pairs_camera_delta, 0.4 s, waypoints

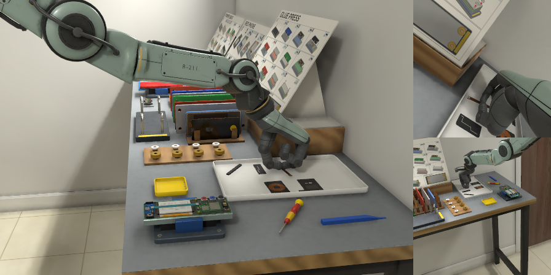R 177 79 995, -4 94 34, 99 -1 13, 0, tips 22 47 128, 25 64 130, 8 54 76, -14 52 68. Base. Camera 425, 0 -94 -35

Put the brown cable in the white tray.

position x=+0 y=+2 z=+1 rotation rx=+0.0 ry=+1.0 rz=+0.2 grip=+13 thumb thumb_x=+0 thumb_y=-13 thumb_z=+1 index index_x=-3 index_y=+17 index_z=+1 middle middle_x=-1 middle_y=-1 middle_z=+13 ring ring_x=+0 ring_y=-3 ring_z=+12 | base forward=+1 left=+0 turn_left=+0.0
